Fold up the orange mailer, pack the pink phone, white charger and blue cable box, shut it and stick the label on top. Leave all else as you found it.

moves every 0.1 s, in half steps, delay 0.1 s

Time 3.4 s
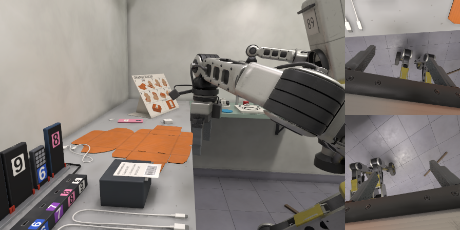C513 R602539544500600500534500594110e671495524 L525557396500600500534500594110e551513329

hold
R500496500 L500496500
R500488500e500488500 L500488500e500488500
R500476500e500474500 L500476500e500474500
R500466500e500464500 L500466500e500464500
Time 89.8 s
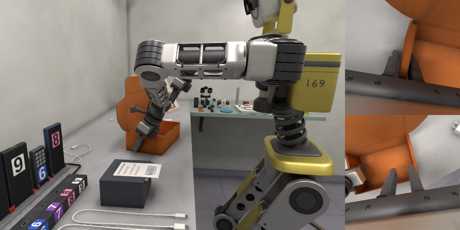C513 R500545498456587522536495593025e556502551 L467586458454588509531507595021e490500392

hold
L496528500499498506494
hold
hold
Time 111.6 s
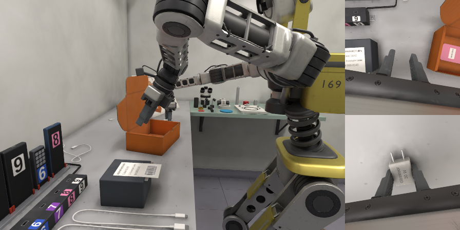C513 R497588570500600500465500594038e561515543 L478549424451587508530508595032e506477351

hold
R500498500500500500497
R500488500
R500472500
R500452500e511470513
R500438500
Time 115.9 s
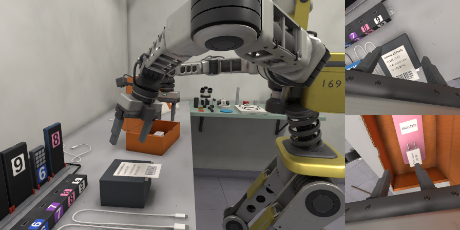C513 R500563490499600500405500533051e553504539 L472555388470595506572519566085e522485324

R541496478 L482516404485540486500e539530460
R515500494 L484516404485540486500
L484518404487542487500
L484516406489542487500
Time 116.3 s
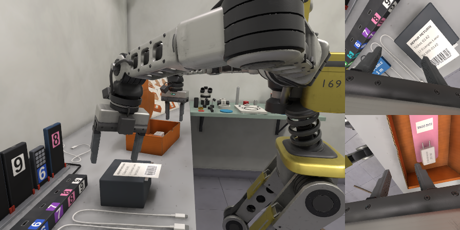C513 R505562487500600500405500533051e554503540 L469559367482598503591515539085e530491316

L484516404489542487500
L484516404492542485500
L484518404494542485500
L486526410494540485500
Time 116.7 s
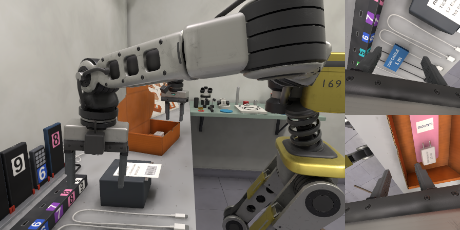C513 R505562487500600500405500533051e554504540 L465563345494600502599506508085e533493314

L488546430495532489500
L491562453497522494500
L497544475498512498500
L499514494
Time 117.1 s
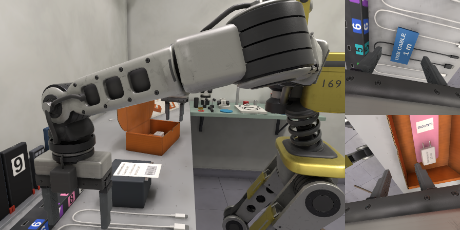C513 R505562487500600500405500533051e554504540 L463573334500600500600500491085e530496316

hold
hold
L504548496500502500500
L509588493500506500497
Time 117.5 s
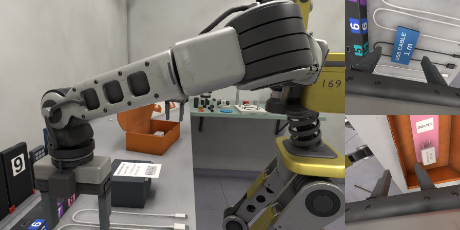C513 R506562487500600500405500533051e554504540 L464577334500600500599500490085e529497316

L507576495
L500540500500502500497
R500500500 L500514500
L500504500500500500497
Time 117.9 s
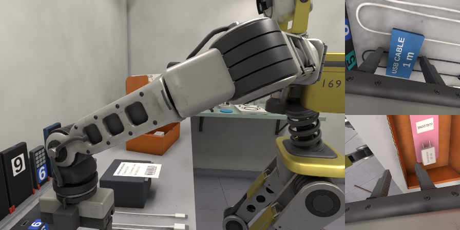C513 R505562487500600500405500533051e554504540 L464588333500600500599500487079e527500318

hold
L500500500500500500497
hold
L500500500500500500497
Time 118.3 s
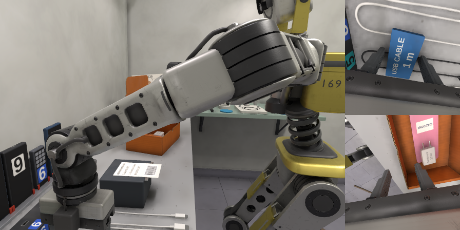C513 R505562487500600500405500533051e554504540 L464588333500600500599500487073e527500318

hold
L500500500500500500497
hold
L500500500500500500497
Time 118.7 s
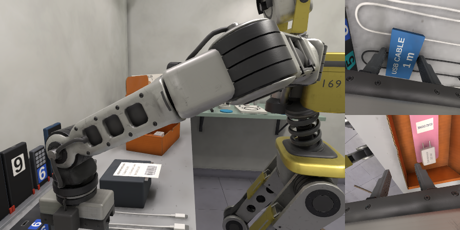C513 R505562487500600500405500533051e554504540 L464588333500600500599500487067e527500318

hold
L500500500500500500497
hold
L500498500500500500497
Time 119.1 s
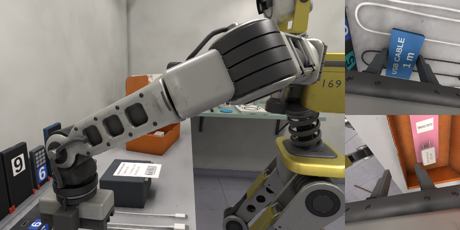C513 R505562487500600500405500533051e554504540 L464588333500600500599500487061e527500318

hold
L500500500500500500497
hold
L500500500500500500497
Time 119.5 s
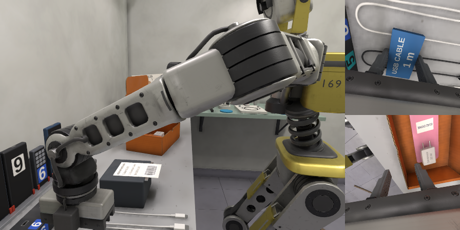C513 R505562487500600500405500533051e554504540 L464588333500600500599500487054e527500318

hold
L500498500
L500488500
L500474500
L500454500
